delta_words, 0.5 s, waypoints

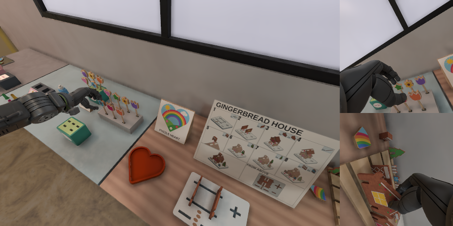R 722 573 51, 55 77 -33, 45 6 89, 3, tips 14 29 105, 19 45 106, 3 44 105, -10 41 103, -23 41 92. L -295 398 438, 28 89 36, -11 40 -91, 29, tips 13 -18 104, 18 -60 105, 4 -60 105, -11 -60 102, -23 -62 92. Base. Camera 700, 0 72 69, 100 0 0

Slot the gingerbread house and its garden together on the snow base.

R up 1 close 3t500515495i498491497m500498499r501496498l500501500 L right 0 open 1t500500500i500499500m500500500r500500500l500500500 B500500500
